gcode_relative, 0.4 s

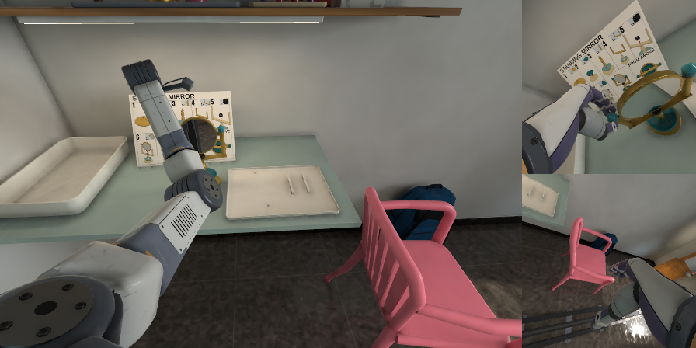R 419 -268 304, 0 0 -100, 99 17 0, 96, tips 15 -12 123, 21 106 124, 4 106 125, -13 107 122, -28 104 102. L 509 702 229, 0 0 -100, -64 -77 1, 15, tips 15 -31 125, 24 -61 125, 7 -62 125, -10 -43 56, -22 -42 50. Base. Head 36 36. Camera 121 52 569, 65 47 -59, 59 -81 0

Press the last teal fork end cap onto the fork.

T2 G91 G1 X0.0 Y0.0 Z0.0 A0.0 B0.0 C0.0 S41.8
T2 M100 (thumb) -0.1 21.0 0.8
T2 M100 (index) 0.6 -19.2 0.7
T2 M100 (middle) 0.1 -20.4 1.0
T2 M100 (ring) 0.1 2.1 3.0
T2 M100 (little) 0.2 1.5 3.0
